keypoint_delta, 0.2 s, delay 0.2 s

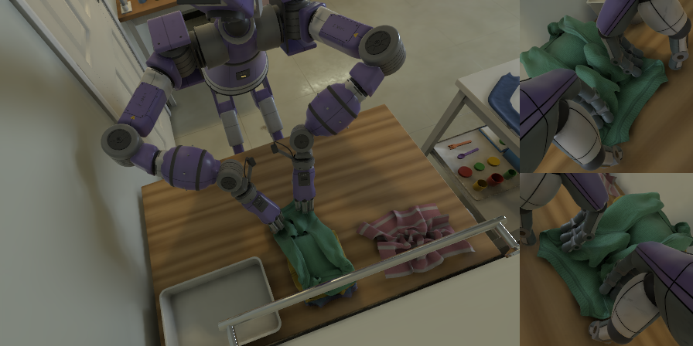R -64 855 325, 0 100 0, 79 0 -61, 38, tips 15 20 124, 21 72 126, 4 73 125, -12 74 122. L 31 855 381, 0 100 0, -2 0 100, 32, tips 15 -23 124, 21 -70 125, 4 -70 125, -12 -71 121. Base. Camera 872, -10 86 50, 99 11 0

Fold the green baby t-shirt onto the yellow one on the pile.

R501504498512499491489499510t500508499i500494499m501496499r500494500 L500504499500500488500501514t500493499i500505500m500503500r500505500 B500500500
